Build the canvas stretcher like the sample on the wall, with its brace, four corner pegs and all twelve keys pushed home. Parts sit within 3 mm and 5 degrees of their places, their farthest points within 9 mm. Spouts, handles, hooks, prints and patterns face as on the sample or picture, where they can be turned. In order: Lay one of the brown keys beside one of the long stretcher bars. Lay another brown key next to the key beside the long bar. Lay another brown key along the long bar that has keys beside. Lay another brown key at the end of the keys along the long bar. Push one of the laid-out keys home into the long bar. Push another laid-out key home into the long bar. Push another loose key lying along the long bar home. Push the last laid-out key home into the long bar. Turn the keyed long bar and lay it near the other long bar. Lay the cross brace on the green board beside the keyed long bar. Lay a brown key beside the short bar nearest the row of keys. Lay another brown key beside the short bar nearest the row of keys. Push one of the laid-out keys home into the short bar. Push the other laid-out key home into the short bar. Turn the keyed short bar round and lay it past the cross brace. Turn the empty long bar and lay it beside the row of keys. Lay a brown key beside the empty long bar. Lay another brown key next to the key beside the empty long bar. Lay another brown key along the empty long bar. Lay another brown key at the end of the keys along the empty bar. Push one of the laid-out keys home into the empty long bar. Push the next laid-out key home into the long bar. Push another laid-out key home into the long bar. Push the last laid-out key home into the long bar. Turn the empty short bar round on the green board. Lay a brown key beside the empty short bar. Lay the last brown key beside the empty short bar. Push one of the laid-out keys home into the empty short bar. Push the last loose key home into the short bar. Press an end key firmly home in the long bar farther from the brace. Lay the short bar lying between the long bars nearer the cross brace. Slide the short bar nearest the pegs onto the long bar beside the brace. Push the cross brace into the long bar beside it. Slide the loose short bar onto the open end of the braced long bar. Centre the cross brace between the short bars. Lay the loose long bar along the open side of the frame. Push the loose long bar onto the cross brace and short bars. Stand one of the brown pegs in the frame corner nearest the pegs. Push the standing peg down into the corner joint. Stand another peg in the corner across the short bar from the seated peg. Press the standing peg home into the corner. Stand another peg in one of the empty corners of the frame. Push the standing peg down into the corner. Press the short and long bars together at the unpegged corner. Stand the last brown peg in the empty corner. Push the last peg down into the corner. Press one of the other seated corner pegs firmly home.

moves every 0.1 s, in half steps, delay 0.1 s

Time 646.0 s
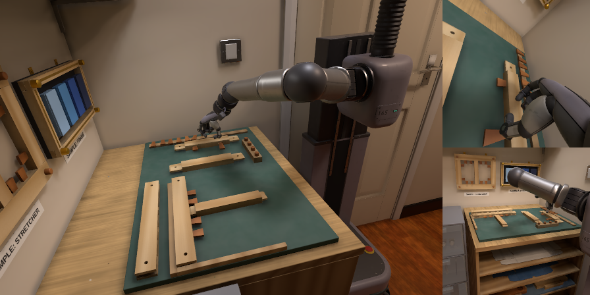C527 R484596455500600500408500540017t514518591i514558592m506537562r492534556e545533387

R543498494501404501500t500503500
R536506495500422500500t501504498i501495498r500500499
R533516495500444500500t501503500i500499500r500501500
R526528496500468500500t501504499i501496499m500500499r500500499
R519534497500484500500t500501501i500502501m499500500r500500501
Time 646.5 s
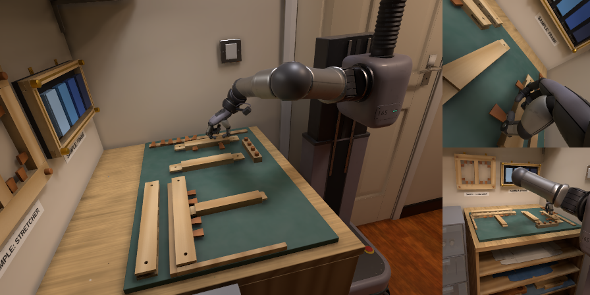C527 R491597454500600500401500486012t514522590i515555591m506537562r492534555e539533393

R511528498
Rt500499500m500500501
hold
hold
hold
